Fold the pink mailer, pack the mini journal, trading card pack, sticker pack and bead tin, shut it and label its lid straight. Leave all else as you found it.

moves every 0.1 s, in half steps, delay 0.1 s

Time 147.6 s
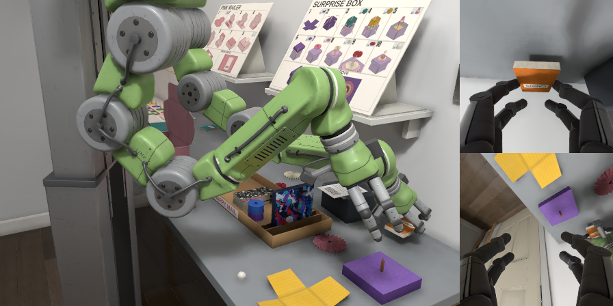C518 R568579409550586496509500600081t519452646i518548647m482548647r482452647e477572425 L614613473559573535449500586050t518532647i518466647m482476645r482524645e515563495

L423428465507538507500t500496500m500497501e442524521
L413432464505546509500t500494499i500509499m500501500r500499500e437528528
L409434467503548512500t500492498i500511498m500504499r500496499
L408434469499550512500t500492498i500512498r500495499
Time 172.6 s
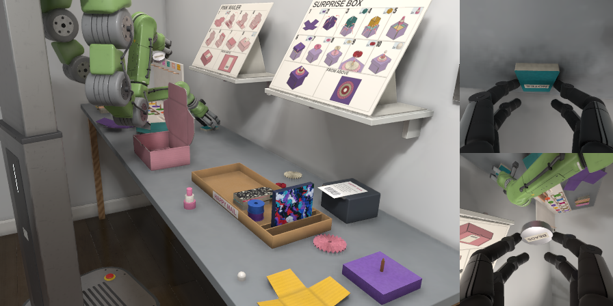C518 R430531666505542591400500506047t519470647i518533647m482520644r482480644e420571572 L480622729553573543437500578051t519533647i518466646m482468646r482533646e388569651

Rt500505499i500492499m500504501r500496501 Lt500486497i500521495
Rt500504499i500494499m500505501r500495501 Lt500485497i500523495m500512497r500488497
Rm500505501r500495501 Lt500488498i500519496m500502500r500498500
Rt500503499i500495499 Lt500491499i500515498m500495502r500505502
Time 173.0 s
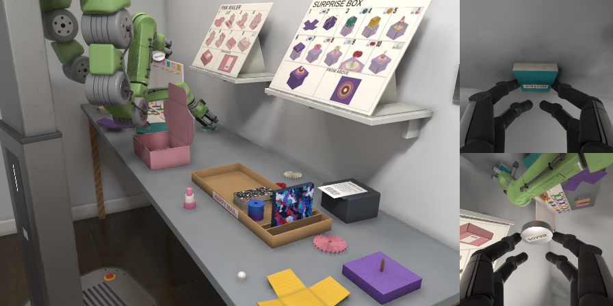C518 R430531667505542591400500506048t519469647i518533647m482524645r482476645e420571572 L480622729553573543437500578047t519530646i518467646m482487642r482513642e388569651

Rt500504499i500494499m500501500 L496494499t500494499i500512499m500491503r500509503
Rt500506499i500491499m500498500r500502500 L498466498t500495499i500509499m500490503r500510503
Rt500509499i500488498m500494499r500506499 L491436495t500496499i500508499m500492502r500508502
Rt500509498i500487497m500493498r500507498 L476420485502498498500t500496499i500506499m500494501r500506501
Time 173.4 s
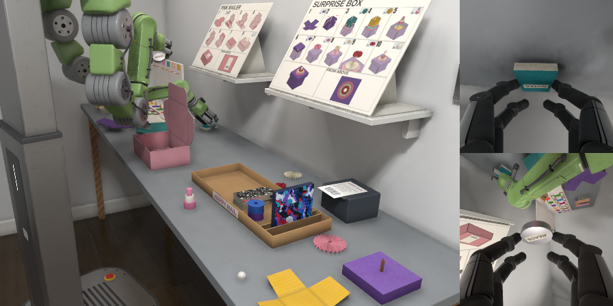C518 R430531667505542591400500506048t519469647i518533647m482525646r482475646e420571572 L480618729553573543437500578048t519531647i518467647m482479645r482521645e388569651

Rt500508498i500489498m500497499r500504499 L450428472t500497499m500496501r500504501
Rt500506498i500491498m500501500r500499500 L424438459500498500500t500495499i500508499m500499500r500501500
Rt500505499i500493499m500504501r500496501 L405452451t500492498i500512498m500504499r500496499
Rt500504499i500494499m500505501r500495501 L395464446498496502500t500489498i500516497m500508498r500492498
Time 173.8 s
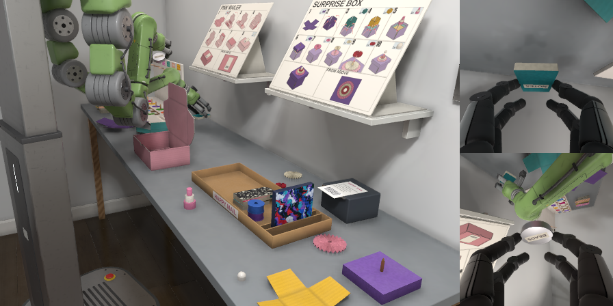C518 R430531667505542591400500506047t519469647i518533647m482521645r482479645e420571572 L468605722553572544436500577049t519532647i518467647m482475646r482525645e380572645

Ri500495499m500505501r500495501 L392474445
Rt500504499 L390480443t500490498i500514497m500504499r500496499
Rt500506499i500492499m500499500r500501500 L390488443498498500500t500493499i500511498m500498501r500502501
Rt500508499i500488498m500495499r500505499 L390494443t500494499i500509499m500495502r500505502e423516427
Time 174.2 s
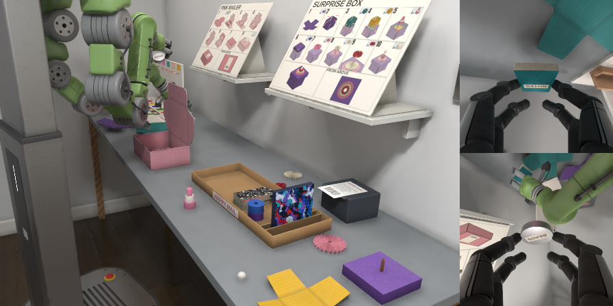C518 R430531667505542591400500506048t519469647i518533647m482526646r482474646e420571572 L446599711552573545435500576048t519531647i518467647m482482644r482518644e364577632

Rt500509498i500486497m500493498r500507498 L388498443500496502500t500495499i500507499m500494502r500506502e424512423
Rt500508498i500487498m500495499r500505499e500496496 L388498443t500496499i500506499m500494501r500506501e425506416
Rt500506498i500490498m500500501r500499500 L410498453500498500500i500505499
Rt500505499i500492499m500504501r500496501 L452498472m500497500r500504500
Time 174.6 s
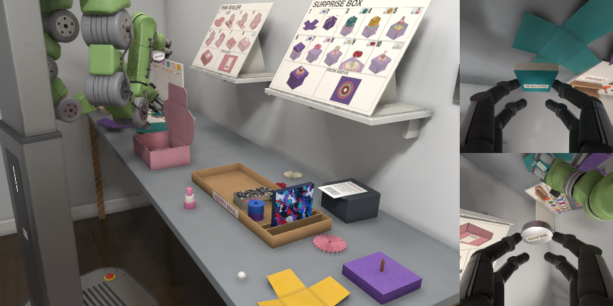C518 R430531667505542591400500506047t519470647i518533647m482520644r482480645e420571572 L424599699551573546433500574049t519532647i518467647m482475646r482525646e348579616

Rt500504499i500493499m500505501r500495501 L487500490t500494499i500509499m500501500r500499500
Ri499494499m500505500r500496501 Lt500491498i500514497m500506498r500494498
Rm500503500 Lt500489498i500516497m500509498r500490498
Rt500506499i499492499m500499500r500501500 Lt500490498i500515497m500507498r500493498
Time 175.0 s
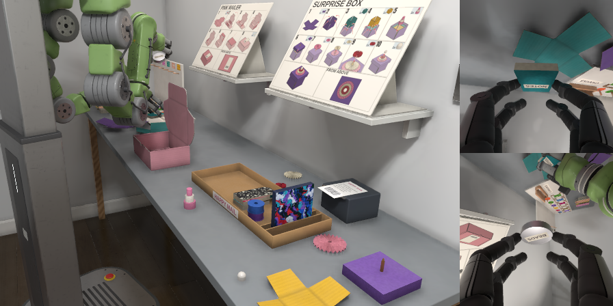C518 R430531667505542591400500506048t519469647i518533647m482526646r482475646e420571571 L420599697551573546433500574048t519531647i518467647m482477645r482523645e344579611

Rt500508499i499488498m500494499r500505499 Lt500491499i500512498m500502500r500498500
R497496494t500509498i499487497r500506498 L496498497t500494499i500510498m500497501r500504501
Rr500504499 Lt500495499i500508499m500494502r500506502
Rt500506498i499490498m500501500r500499500 Lt500496499i500506499m500494501r500506501
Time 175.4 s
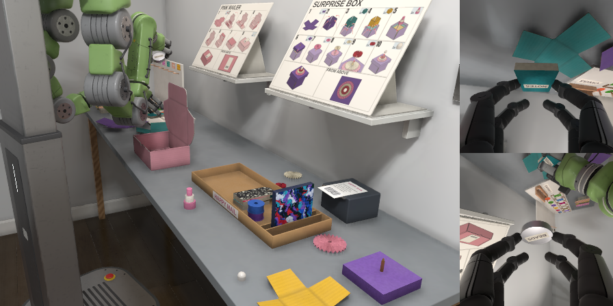C518 R430531667505542591400500506047t519470647i518533647m482521645r482479645e420571571 L420599697551573546433500574048t519531647i518467647m482480645r482521645e344579611

Rt500505499i499492499m500503501r500496501 L500498498i500505499m500495501r500505501
Rt500504499i499494499m500505501r500495501 Lt500496499m500496500
Ri499495499r500496501 Lt500494499i500508499m500501500r500499500
Ri499494499 Lt500493499i500511498m500504499r500496499 B494503495
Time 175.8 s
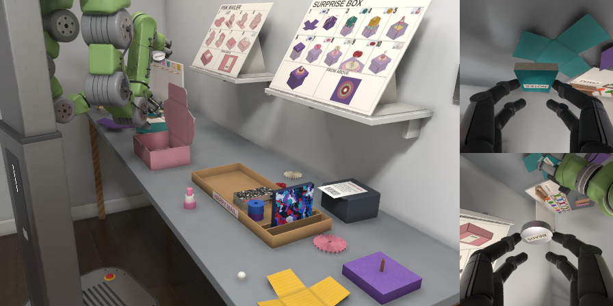C518 R430531667505542591400500506048t519469647i518533647m482524646r482476645e420571571 L420599697551573546433500574049t519532647i518466647m482474646r482526646e344579611

Rt500507499i499491499m500498500r500502500 Lt500491498i500514497m500506498r500494498 B482508485
Rt500509499i499488498m500495499r500505499 Lt500492498i500512498m500504499r500496499 B468514473
R485494492i499487498r500506499 Lt500493498i500510498m500501500r500499500 B457520463
Rt500507498i499489498m500498499r500502499 Lt500494499i500508499m500497501r500503501 B449524457
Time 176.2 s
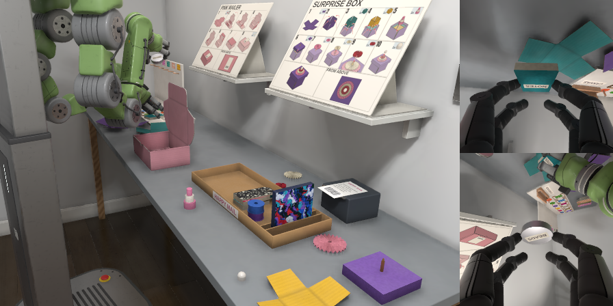C518 R428531661510542590401499511047t519470647i518533647m482522645r482478645e413571567 L419599691553573543437500578048t519531647i518467647m482479644r482521644e339579609

Rt500505498i499491498m500502500r500498500 Lt500495499i500507499m500496501r500504501 B444526453
Rt500504499i499493499m500504501r500496501 Lt500496499m500496501r500504501 B444526453
Ri499494499m500505501r500495501 B448525455
Ri499494499m500503501r500497501 Lt500494499i500509498m500501500r500499500 B456521462
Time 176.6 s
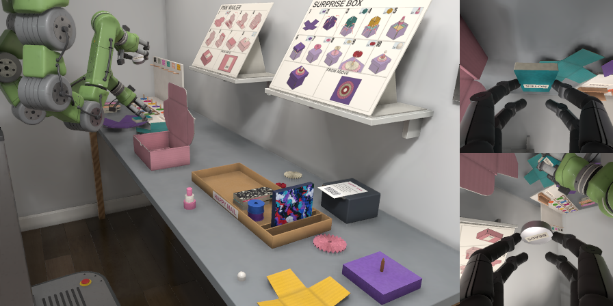C518 R412530644522542588403500524048t519469647i518533647m482523645r482477645e389571554 L408598676558573536448500585049t519532647i518467647m482475645r482525646e320579606

Rt500506499i499493499m500501500r500499500 Lt500492499i500512498m500504499r500496499 B467516471
Rt500507499i499491499m500498500r500502500 Lt500491499i500513498m500506499r500494499 B480509482
Ri499491498m500497499 Li500512498m500504499r500497499
Rm500498500 Lt500493498i500510498m500499500r500501500
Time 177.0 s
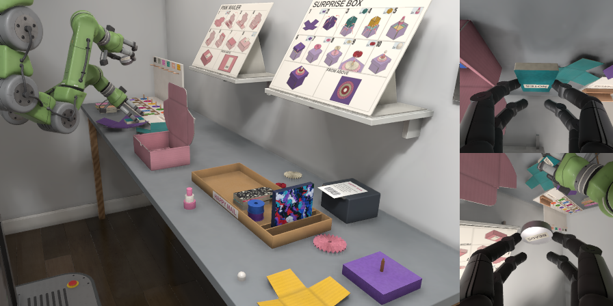C518 R404530637529542586405501532047t519469647i518533647m482525646r482476646e372571548 L403598669561573531455500589048t519531647i518467647m482479645r482521645e308579606

Rt500505499i499492499m500501500r500499500 Lt500495499i500508499m500496501r500504501
Rt500504499i499494499m500503501r500498500 Lt500496499i500506499m500495501r500505501
Rr500497500 Lm500495501r500505501
Rt500503499i500495499m500503500r500497500
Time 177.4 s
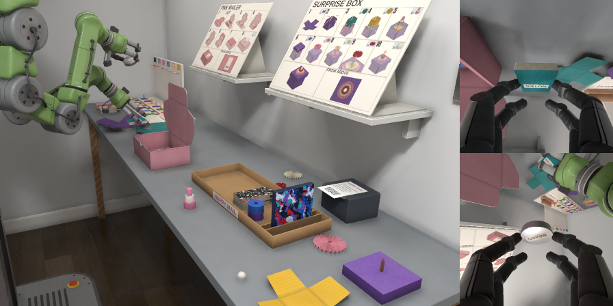C518 R408531638528542586405500531048t519469647i518533647m482525646r482475646e372571548 L405599670560573531454500589049t519532647i518467647m482476645r482524646e309579606

Rt500504499i500494499m500501500r500499500 Lt500495499i500508499m500499500r500501500
Rt500506499i500492499m500498500r500502500 Lt500493499i500511498m500504499r500496499
Rt500509498i500488498m500494499r500506499 Lt500491498i500513497m500506498r500493498
Ri500486497m500492498r500507498 Lm500506499r500494499
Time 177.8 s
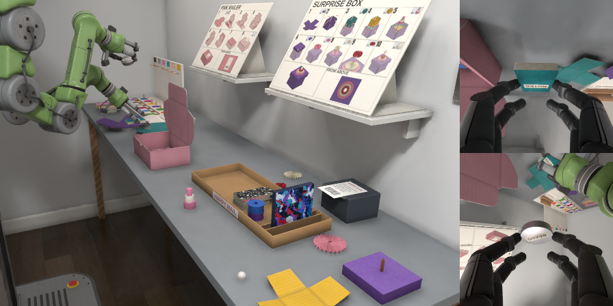C518 R406531637529542586405500531048t519469647i518533647m482526646r482475646e372571548 L404599670561573531454500589048t519531647i518467647m482476645r482525645e308579606

R500498498t500508498i500488498m500496499r500504499 Lt500492499i500511498m500502500r500498500
R498470498t500506499i500491498m500501500r500499500 L518500470t500494499i500509499m500498501r500502501
R496434497t500505499i500493499m500505501r500496501 L548502430t500495499i500507499m500496501r500504501
R498436496t500504499i500494499m500505501r500495501 L569500403t500496499i500506499m500495501r500505501
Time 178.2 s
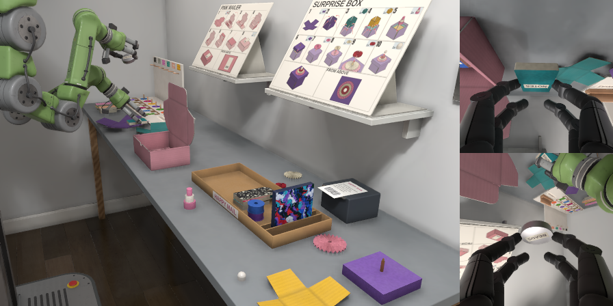C518 R406527638528542586405500531047t519470647i518533647m482521645r482479645e373570549 L407599666561573531454500589048t519532647i518467647m482478645r482522645e308579606

Ri500495499m500505501r500495501 L574492398i500505499m500495501r500505501
R500494498i500494499m500503501r500497501 L574486398
Rt500505499i500492499m500499500r500501500 L574484398t500495499i500508499m500501500r500499500
Rt500508499i500488498m500495499r500505499 L574488396t500493499i500511498m500505499r500495499
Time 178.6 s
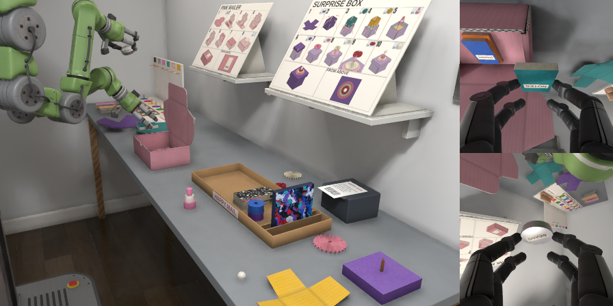C518 R406521638528542586405500531048t519469647i518533647m482526646r482474646e375564554 L423598645560573532454500589049t519532647i518467647m482473646r482527646e312579611

Ri500487498m500494499r500506499 L570494397t500491498i500513497m500507498r500493498
Ri499489498m500496499r500503499 L562514412i500512498m500504499r500496499
Rt500506498i499491498m500501500r500499500 L550540429t500493499i500509498m500499500r500501500
R498498498t500505499i499493499m500504501r500496501 L529570458t500495499i500507499m500496501r500504501
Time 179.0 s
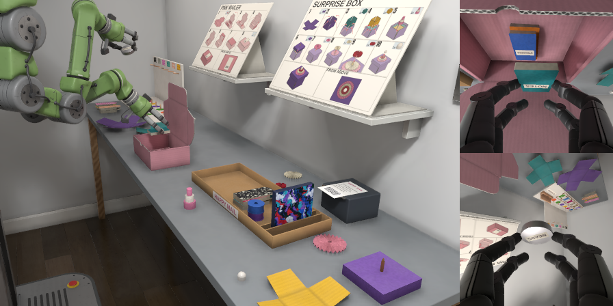C518 R406521637529542586405500532047t519470647i518533647m482521645r482479645e375564554 L437599626560573532454500589048t519531647i518467647m482479645r482521645e325578611

Rt500504499i499494499m500505501 L508588483t500496499i500506499m500495501r500505501
Ri500495499m500504501r500496501 L498580498r500504501
Rt500503499m500503500 L494556503
Rt500504499m500501500 L496530502500500500500t500493499i500510499m500502500r500498500
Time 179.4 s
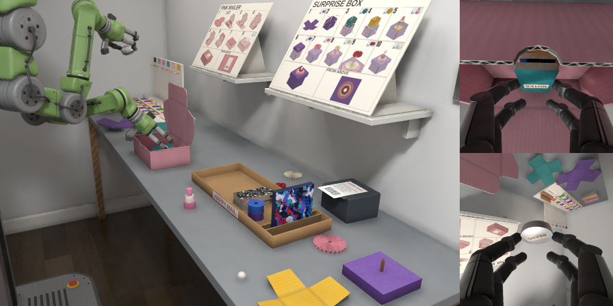C518 R406521637529542586405500531048t519469647i518533647m482526646r482475646e375564554 L440615622561573531454500589049t519532647i518467647m482475646r482526646e326580611

Rt500505499i500492499m500499500r500501500 L496512500t500491498i500513497m500506498r500494498
Rt500508499i500489498m500495499r500505499 Lt500490498i500514497m500507498r500493498
Rt500509498i500487497m500493498r500507498 L498506500t500491498i499512498m500504499r500496499
Rt500508498i500488498m500495499r500505499 Lt500492499i499510499m500500501r500500501
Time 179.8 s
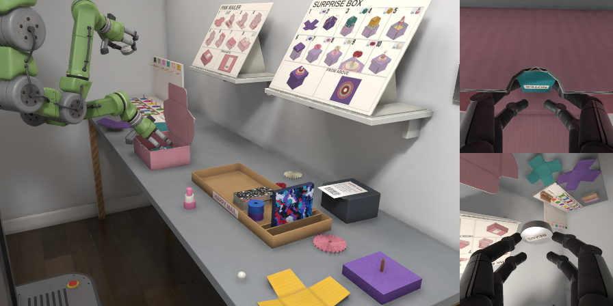C518 R406521637528542586405500531047t519470647i518533647m482524646r482476646e375564554 L440617622561573531454500589048t518531647i518468646m482480644r482521644e326581611

Rt500506498i500491498m500500501r500499500 Lt500494499i499508499m500497501r500503501
Rt500505499i500493499m500504501r500496501 Lt500495499i499507499m500495501r500505501
R500500500t500504499i500494499m500505501r500495501 Li499506499m500495501r500505501
Ri500495499r500496501 Lt500495499i499506499
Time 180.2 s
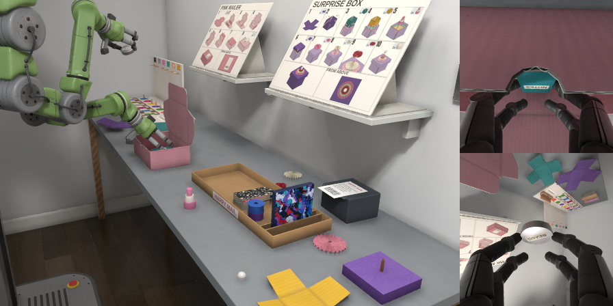C518 R406521637528542586405500531047t519469647i518533647m482523646r482477645e375564554 L440617622561573531454500589048t518532647i518467646m482477645r482523645e326581611

Ri500494499 Lt500494499i499508499m500499500r500501500
Rt500506499i500492499m500499500r500501500 Lt500491499i499512498m500505499r500495499
Rt500508499i500489498m500496499r500504499 Lt500490498i499514497m500507498r500493498
Ri500488498m500495499r500505499 Lt500491499i499513498m500505499r500495499
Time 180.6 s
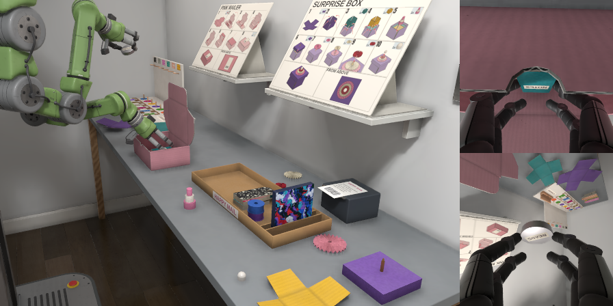C518 R406521638528542586405500531048t519469647i518533647m482525646r482475646e375564554 L440617622561573531454500589048t518532647i518467646m482477645r482523645e326581611

Lt500501502i499503502m500493503r500507503
Lt500518504i500489503m500477505r500523505
Lt500534502i500469503m500457504r500543504
Lt500536498i500464499m500458500r500542500
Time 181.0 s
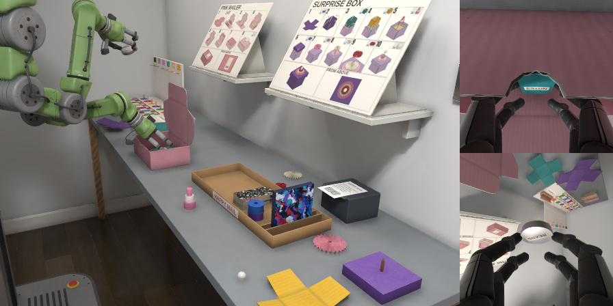C518 R406521638528542586405500531047t519470647i518533647m482521645r482479645e375565554 L440618622560573531454500589062t518541650i518463649m482467649r482534649e326581611

hold
Lt500511497i500483496m500483496r500517496
Lt500505499
Lm500495499
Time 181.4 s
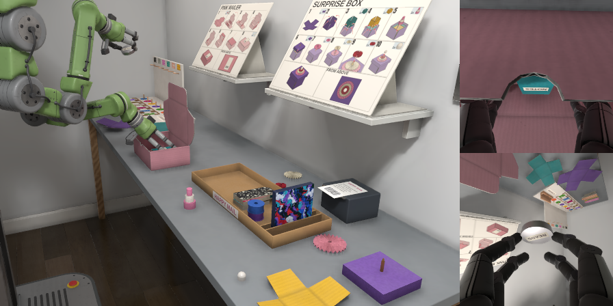C518 R406521638528542586405500531047t519470647i518533647m482521645r482479645e375564554 L440618622560573531454500589126t518572647i518429647m482429647r482571648e326581611

Rt500507498i499490498m500501500r500499500 Lt500503500
Rt500505499i499493499m500504501r500496501 L498486500t500492500i500504500m500505500r500496500
Rt500504499i500494499m500505501r500495501 L498446498t500487500i500510500m500511500r500490500
Rt500503499i500495499m500505501r500495501 L496410502i500512500m500512500r500488500
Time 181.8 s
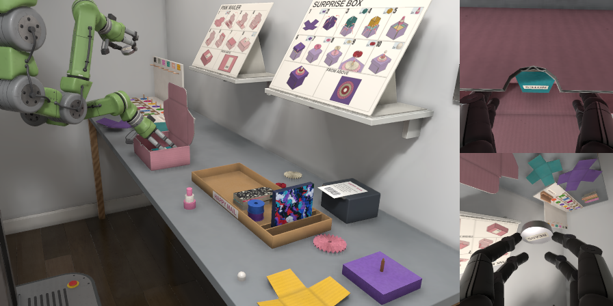C518 R406521638528542586405500531047t519470647i518533647m482523645r482477645e375564554 L440616623560573531454500589125t518570648i518429647m482429647r482571647e326581611

L489398511t500492499i500511500m500511500r500489500
L475408527t500495500i500511500m500511500r500489500
Rt500506499i500492499m500498500r500502500 L450434554t500495500i500512500m500511500r500489500
Rt500509499i500488498m500494499r500506499 L431456579t500495500i500512500m500511500r500489500
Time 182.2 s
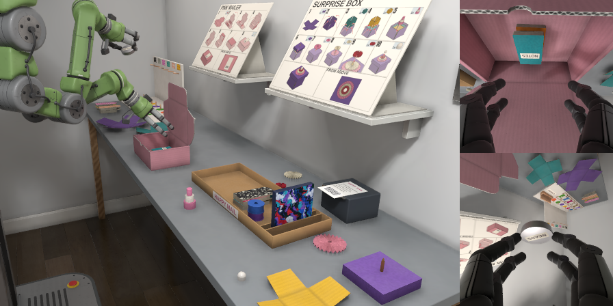C518 R406521637528542586405500531048t519469647i518533647m482526646r482474646e375564554 L436596626561573531454500589099t518559647i518443647m482444647r482557647e327577611

Rt500509498i500487497m500493498r500507498 L423472592t500494499i500512499m500511499r500489499e440502503
R503510496496504502500t500507498i500489498m500497499r500504499 L421478592t500493500i500512494m500511495r500489495e443502497
R523550487489512511500t500505499i500491499m500502500r500499500 L421480592t500492500i500512489m500512490r500488490e448500490
R540586481482518518500i500493499m500504501r500496501 L431482579t500491499i500512485m500513485r500487485e462496487
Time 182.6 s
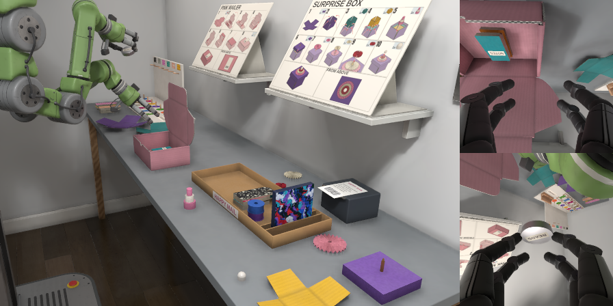C518 R407523637529544585406499533047t519470647i518533647m482521645r482480645e375565554 L420590645561573531455500589076t518551647i518459644m482458644r482542644e315577612

R550604478479524523500t500504499i500494499m500505501r500495501 L459490545t500491495i500511489m500511488r500489488e481498490
R549606476478526521500t500504499i500495499m500504501r500495501 Lt500491491i500510494m500510493r500490493e494500497
R549606476478528519500m500503501 Lt500491489i500503499m500503498r500497498
R550606478478528519500i500493499m500501500r500499500 L500500498t500488488i500505499m500505499r500496499
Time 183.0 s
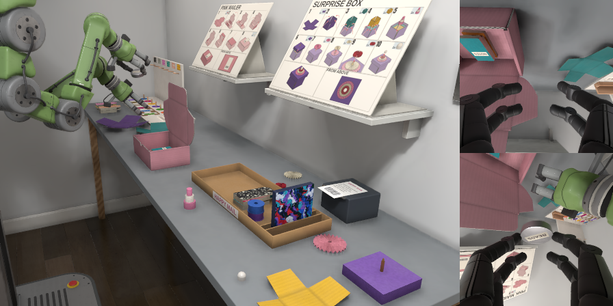C518 R418545633535561572413491549048t519469647i518533647m482526646r482475646e374569549 L413589653561573531455500589050t518539640i518472631m482472631r482528631e310577609

R548604478480530517500t500507499i500490498m500496499r500504499 Lt500490492i500503500r500496500
R548604478482530514500t500508499i500488498m500494499r500506499 Lt500492496m500503500
R547606476481532512500t500508498m500495499 Lt500503502i500503499m500502499r500498499
R548606478481532510500t500506499i500490499m500499500r500501500 Lt500499500i500501500m500500501r500499500
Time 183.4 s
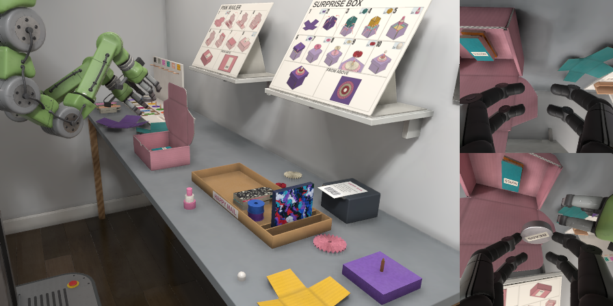C518 R429568628540574554427490568047t519470647i518533647m482522645r482478645e374573546 L413589654561573531454500589035t518527631i518476631m482475630r482525631e310577609

R544608481481534510500t500505499i500492499m500503501r500498501 Lt500498498i500502499m500502499r500498499
R538608483481534508500t500504499i500494499m500504501r500496501 Lt500493496i500506498m500506498r500493498
R531608486483532506500t500503499m500504501r500495501 Lt500498499i500499500m500501500r500500501
R521608489486526504500i500495499m500504500 Lt500498501i500498501m500499501r500502501
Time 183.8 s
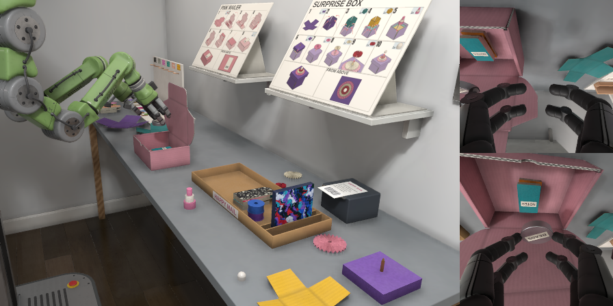C518 R438591624545583532446496584048t519469647i518533647m482524646r482476646e374576546 L413589654560573531454500589029t518525629i518479629m482479629r482521629e310577609

R509602493r500497500
R500590496498504498500t500504499i500494499m500501500r500499500
R496566499t500507499i500490498m500496499r500504499
R498540498502500500500t500509498i500487497m500492498r500508498
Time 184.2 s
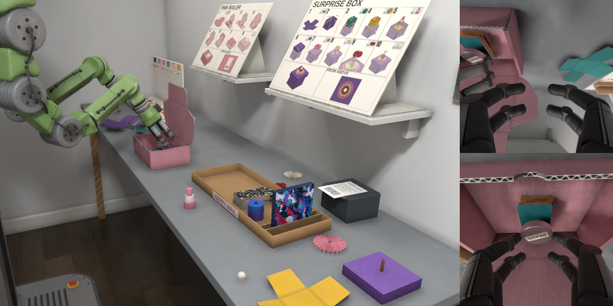C518 R440612623547585524454501589048t519469647i518533647m482527646r482473646e373580544 L413589654560573531454500589031t518524631i518476631m482477630r482524631e310577609

R498516498t500510498i500486497m500492498r500508498
Rt500508498i500489498m500496499r500504499
Rt500507499i500491499m500501501r500499501
Rt500505499i500493499m500505501r500495501 L500500500
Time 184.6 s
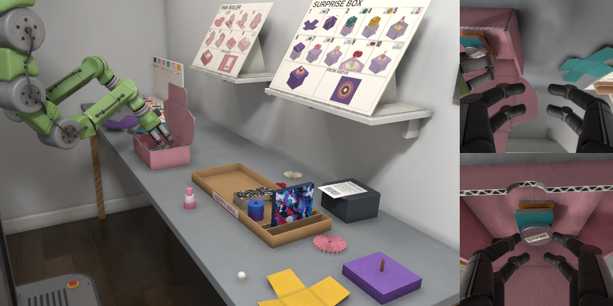C518 R440614623547585525454500589047t518469646i518532646m482520644r482480644e373581543 L413589653561573531454500589031t518524631i518476631m482477631r482524631e310577609

Ri500494499m500506501r500494501
Rt500504500i500495500m500505501
Rt500501501i500498501m500507502r500493502
Rt500488503i500511503m500517504r500483504
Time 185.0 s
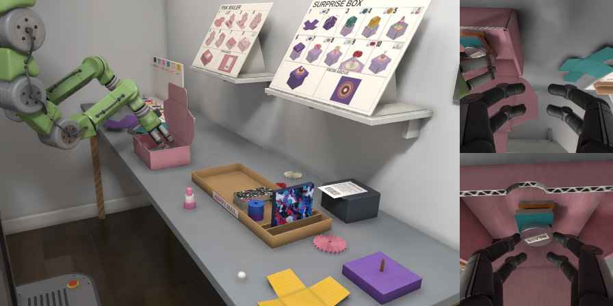C518 R440615623547585525454500589048t518469647i518533647m482525646r482475645e373581543 L413589653560573531454500589031t518524631i518476631m482477631r482524631e310577609

Rt500472503i500522503m500534504r500466504
Rt500463500i500536500m500537501r500463501
Rt500469497i500528498m500533497r500467497
Ri500520496
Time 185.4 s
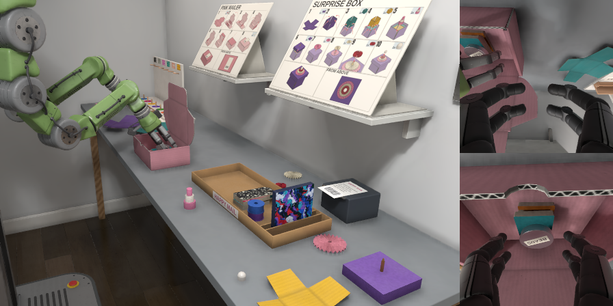C518 R440616623547585524454500589107t518437650i518560650m482560650r482440650e372582543 L413589654560573531454500589031t518524631i518476631m482477631r482524631e310577609

Rr500490497
hold
R500498500t501502500i500500499m500500499r500500499
R500466500t501512500i500493500m500494500r500507500 L507500511501516510500
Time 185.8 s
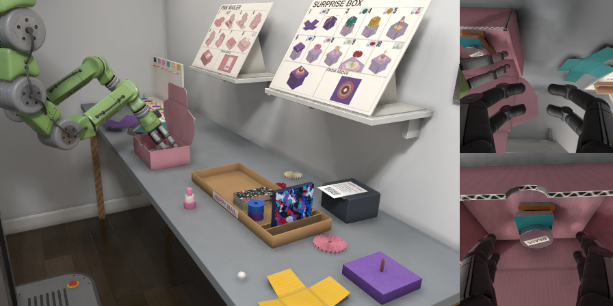C518 R440615623547585525454500589126t518426647i518573647m482573647r482426647e372582543 L413589654560573531454500589031t518524631i518476631m482477631r482524631e310577609

R500422498t500512500i500488500m500489500r500512500 L515504526505536526500
R504400483496488502500t500510499i500488500m500489500r500512500 L522504536506552534500
R510406463489472507500t500506500i500489500m500489500r500511500 L525504537506558534500
R518430429483456510500t500505500i500488500m500489500r500511500 L527504537504558530500
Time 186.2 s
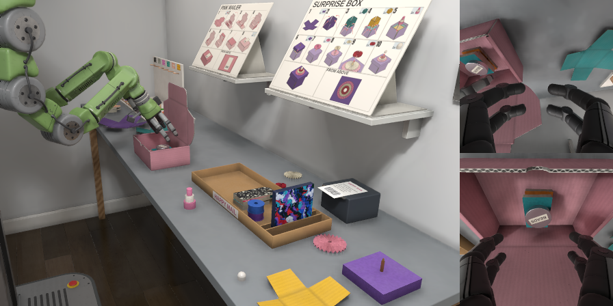C518 R440601621545586526449501586105t518439647i518560647m482562647r482439647e374579545 L416590659553583518481491598031t518524631i518476631m482477631r482524631e320575614

R524452400483444512500t500505500i500488500m500489500r500512500 L526504535501560528500
R534474381485438512500t500505500i500488500m500489500r500512500 L526504531499562524500
R543486378487438512500t500507499i500488494m500489498r500512496 L526504529496562519500
R554498385489436509500t500508500i500488490m500489494r500512491e535464470 L526506529494562515500e541480535
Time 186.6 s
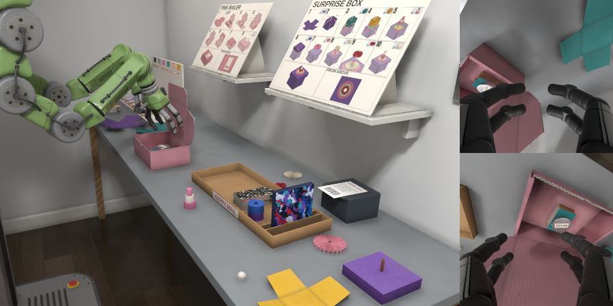C518 R446592601527591530419504559085t518446647i518547647m482549647r482453647e378574540 L422592666540592497527491596031t518524631i518476631m482477631r482524631e337568626

R564502397493432509500t500509500i500487485m500488488r500513485 L528506529494564513500
R575506422495430509500t500509497i500489489m500488486r500511488 L529506527491564511500
R585510451499432508500t500509493i500490493m500489489r500510492 L529508525489562507500
R589510487501430506500t500509489i500497498m500490494r500508497 L520504518490546503500
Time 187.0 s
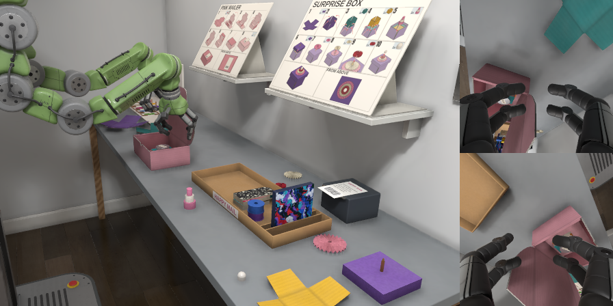C518 R460593583504594534401499514057t518457645i518530632m482533634r482469632e389566535 L427594671526594476567501574031t518524631i518476631m482477631r482524631e351559639

R586510514504430503500t500511487i500496499m500497498r500503499
R559504519504450501500t500511491i500497500m500496500r500503500
R523498509t500509495m500497500r500502500
Rt500507498i500498500
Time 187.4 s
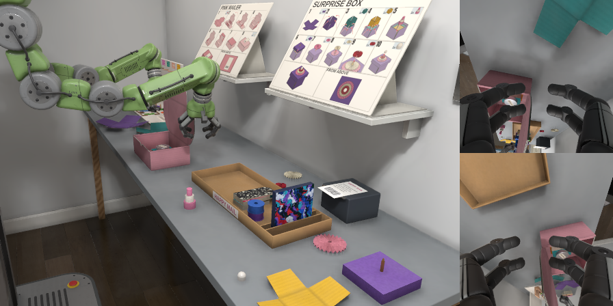C518 R475595584486593535404495474039t518471632i518526631m482526631r482474631e410554539 L429594673521593469577504563031t518524631i518476631m482477631r482524631e357554645

Rt500495503i500497499m500498499r500503499
R496498500500500498500t500499500i500499500m500499500r500501500
Rt500502499
L502502500
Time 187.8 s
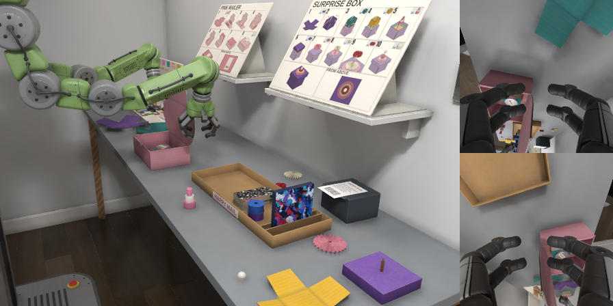C518 R474594584487593535404496474036t518471632i518523630m482524630r482477630e411553540 L429594673521593470577503564031t518524631i518476631m482477631r482524631e357555645

Rt500504499 L502502500
hold
hold
R488500514510484503500i500499500m500499500r500501500 L507498479493520495500t500499500i500501500m500501500r500499500
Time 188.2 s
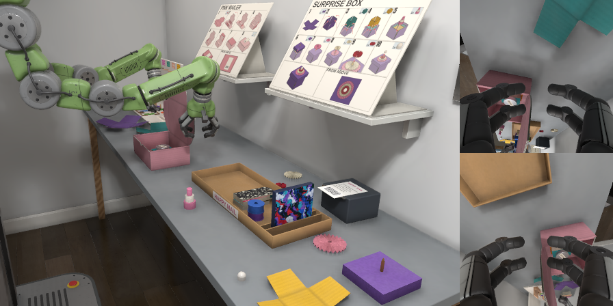C518 R475594585487593535404496474032t518476631i518524631m482524631r482476631e411554540 L429595673521593470577503564031t518524631i518476631m482477631r482524631e357555645

R477500529517470504500t500504500i500495500m500495500r500505500 L521498459487536490500t500495500i500505500m500505500r500495500
R476500537515474504500 L526498452487530492500
R479498541508486503500t500504500i500495500m500495500r500505500 L521500455491516495500t500496500i500505500m500505500r500495500
R479498539504492501500t500503500i500495500m500495500r500505500 L517498458496508497500t500498500i500505500m500505500r500495500
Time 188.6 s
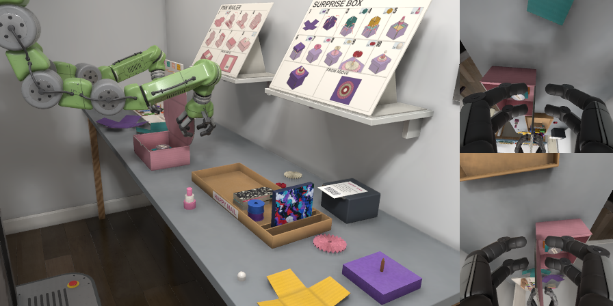C518 R471595591479589540409497459024t518479631i518520631m482520631r482480631e412553541 L434595665519589459588504548023t518519631i518480631m482480631r482520631e360553645

R478498537504494501500t500503500i500495500m500495500r500505500 L515498462498506498500t500498500i500505500m500505500r500495500
R485498522t500503500i500495500m500495500r500505500 L509498475t500497500i500505500m500505500r500495500
Rt500504500i500495500m500495500r500505500 Lt500497500i500505500m500505500r500495500
Rt500504500i500495500m500495500r500505500 Lt500496500i500505500m500505500r500495500
